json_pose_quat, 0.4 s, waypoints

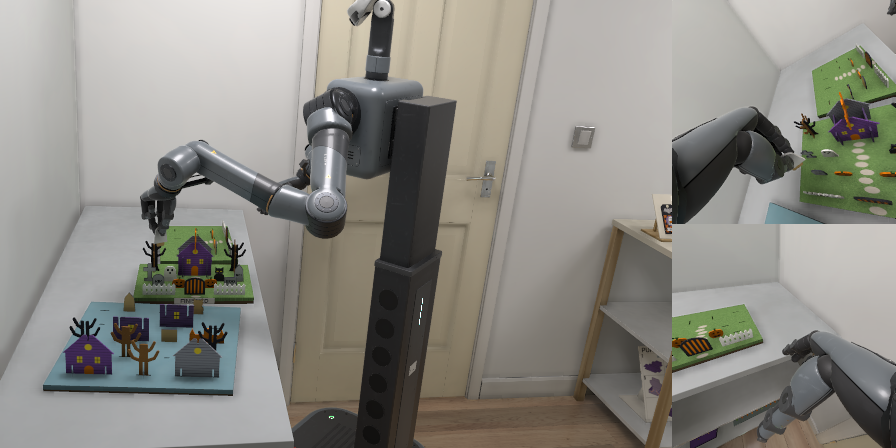R 430 -110 77, -10 52 -85, 99 2 -10, 96, tips 17 -13 122, 29 106 123, 6 107 125, -18 107 121. L 349 493 185, 4 -1 -100, -95 30 -4, 0, tips 17 -39 123, 24 -53 124, 6 -52 124, -13 -42 57. Base. Camera -811 1639 764, 47 -82 -32, -85 -52 9
{"right": {"position": [0.430, -0.110, 0.077], "rotation": [0.229, -0.682, -0.677, -0.154], "gripper": 0.096, "thumb": [0.017, -0.013, 0.122], "index": [0.029, 0.106, 0.123], "middle": [0.006, 0.107, 0.125], "ring": [-0.018, 0.107, 0.121]}, "left": {"position": [0.349, 0.493, 0.185], "rotation": [0.013, -0.590, 0.807, -0.014], "gripper": 0.000, "thumb": [0.017, -0.039, 0.123], "index": [0.024, -0.053, 0.124], "middle": [0.006, -0.052, 0.124], "ring": [-0.013, -0.042, 0.057]}, "base": [0.000, 0.000, 0.000]}

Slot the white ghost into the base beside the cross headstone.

{"right": {"rotation": [0.226, -0.682, -0.680, -0.149]}, "left": {"position": [0.425, 0.446, 0.195], "rotation": [0.019, -0.707, 0.707, -0.013], "thumb": [0.021, -0.065, 0.110], "index": [0.023, -0.038, 0.118], "middle": [0.006, -0.040, 0.118]}}
